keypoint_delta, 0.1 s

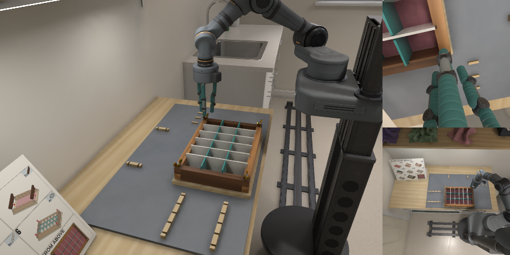R 44 549 1085, 0 100 0, -97 0 -23, 37. Base. Camera 671, -2 50 86, 100 3 0

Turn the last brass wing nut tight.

R500510500497501508502501492 B500500500
